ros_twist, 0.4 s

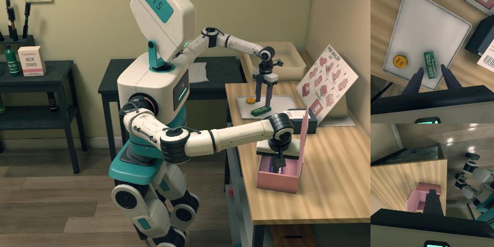R 539 -222 200, -1 42 -91, -100 -3 0, 0. L 422 488 67, 0 -1 -100, 77 -64 1, 58. Base. Camera 563 -1318 1031, -25 82 -52, 96 28 -3

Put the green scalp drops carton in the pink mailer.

right_twist: {linear: {x: 0.000, y: 0.000, z: 0.000}, angular: {x: 0.00, y: 0.00, z: 0.00}}
right_gripper: {position: 0.000}
left_twist: {linear: {x: -0.002, y: 0.011, z: -0.004}, angular: {x: 0.01, y: -0.01, z: -0.01}}
left_gripper: {position: 0.058}
cmd_vel: {linear: {x: 0.000, y: 0.000}, angular: {z: 0.000}}
